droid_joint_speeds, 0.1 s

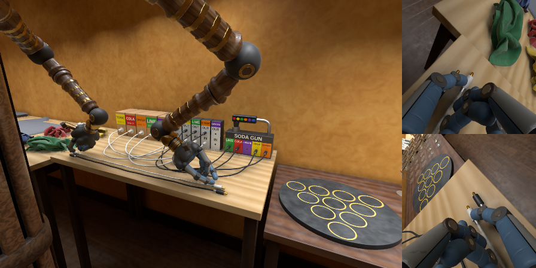R joints 37 65 -139 104 47 -109 1, 436 -361 40, 1 -81 -59, -1 59 -81, 0, tips 0 26 141, 17 0 179, 0 -24 98, -18 0 179. L joints 44 73 -144 108 46 -96 -1, 437 422 36, 0 72 -69, 0 69 72, 0, tips 0 -22 144, 17 0 179, 0 24 104, -17 0 179. Torso joints 525. Base. Camera -224 -607 429, 87 39 -29, 41 -91 1

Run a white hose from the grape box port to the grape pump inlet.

[0.05, -0.02, -0.09, -0.07, -0.06, 0.10, -0.03, 1.00, 0.000, 0.000, 0.000, 0.000, 0.000, 0.000, 0.000, 0.000, 0.000, 0.000, 0.000, 0.000, -0.02, -0.06, -0.04, -0.13, -0.05, 0.08, -0.08, 1.00, 0.000, -0.007, -0.017, 0.000, 0.000, 0.000, 0.000, 0.000, 0.000, 0.000, 0.000, 0.000, 0.000, 0.000, 0.000, 0.00]
